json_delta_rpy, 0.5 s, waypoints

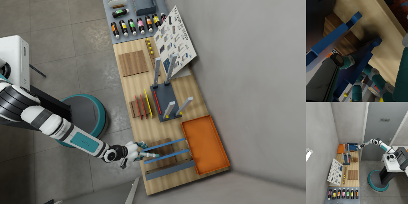R 656 -520 81, 70 -12 -71, 18 98 0, 15, tips 0 -14 148, 112 -37 129, 9 13 147, -10 14 147, -113 -37 129. Base. Camera 677 -525 1026, 11 29 -95, 96 -26 3

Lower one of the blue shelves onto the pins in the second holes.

{"arm": {"position": {"x": 1.0, "y": 0.1, "z": 9.4}, "rotation": {"roll": 0.2, "pitch": 0.2, "yaw": 0.4}, "grip": 0.00, "thumb": {"thumb_x": 0.0, "thumb_y": 11.0, "thumb_z": -5.2}, "index": {"index_x": -4.5, "index_y": 1.5, "index_z": 4.0}, "middle": {"middle_x": -4.7, "middle_y": -6.7, "middle_z": -3.6}, "ring": {"ring_x": 4.1, "ring_y": -6.9, "ring_z": -3.0}, "little": {"little_x": 3.9, "little_y": 1.5, "little_z": 3.4}}, "base": {"forward": -0.2, "left": 0.1, "turn_left": 0.0}}
